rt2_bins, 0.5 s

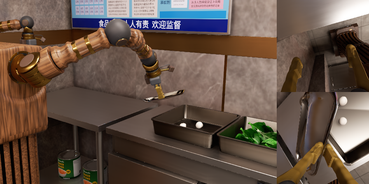R 580 -417 166, 43 -4 -90, -74 -59 -33, 1. L 381 322 286, 0 0 -100, 0 -100 0, 100. Camera -622 -1225 536, 76 60 -24, 62 -79 0

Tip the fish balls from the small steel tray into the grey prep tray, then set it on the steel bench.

0 131 220 108 162 115 138 255 128 128 128 128 128 128 0
